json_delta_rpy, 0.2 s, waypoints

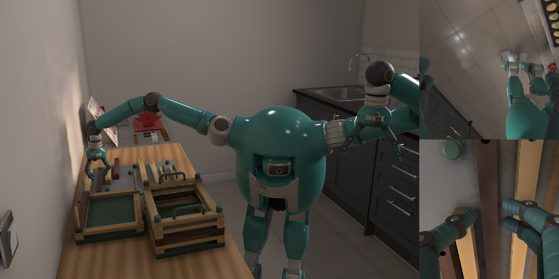R 156 -812 865, 1 -2 -100, 54 -84 2, 29, tips 0 -23 145, 12 23 146, -12 22 146. L 398 313 1169, 0 0 -100, 0 -100 0, 126, tips 0 75 145, 12 -74 147, -12 -74 147. Base. Camera 1504 189 1552, -90 -30 -31, -31 95 -2

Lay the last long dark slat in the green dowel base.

{"right": {"position": {"x": 0.0, "y": -0.1, "z": -26.0}, "rotation": {"roll": -0.7, "pitch": 0.3, "yaw": 0.0}, "thumb": {"thumb_x": 0.0, "thumb_y": -1.0, "thumb_z": 0.0}, "index": {"index_x": 0.0, "index_y": 0.2, "index_z": 0.1}, "middle": {"middle_x": 0.0, "middle_y": 1.0, "middle_z": 0.0}}, "left": {"position": {"x": 0.1, "y": -0.2, "z": 0.0}}}
